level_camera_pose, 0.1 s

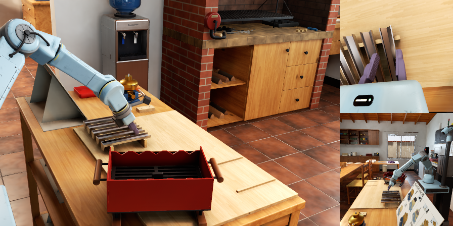R -98 573 1201, 44 86 25, 50 -1 -86, 39. Base. Camera 657, 2 38 92, 100 -4 0
R475643550544586525550499414039 B500500500

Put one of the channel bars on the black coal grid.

hold
